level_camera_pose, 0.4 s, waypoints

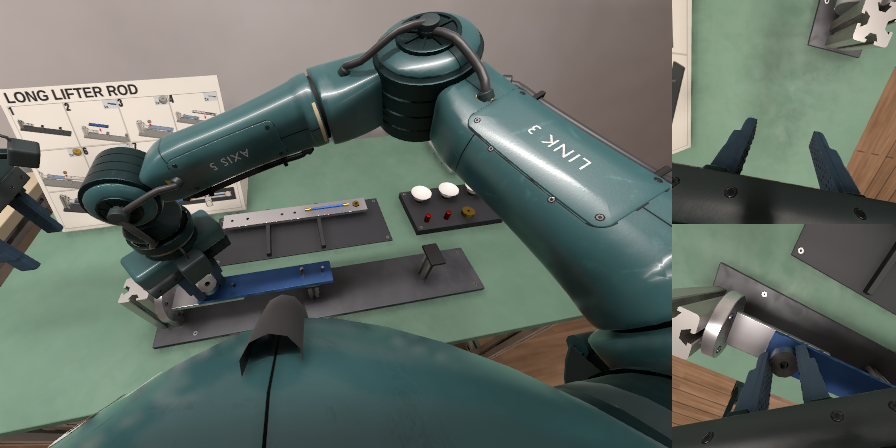R -205 382 193, 0 100 0, 64 0 77, 26. L -435 308 222, 0 100 0, 18 1 -98, 57. Base. Head -10 50. Camera 485, 0 77 64, 100 0 0
R449595298500600500564500577026 L391577305500600500518501402057 B500500500 E500500

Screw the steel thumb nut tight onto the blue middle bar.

R449596298500600500600500502000 L391577306500600500518500402057
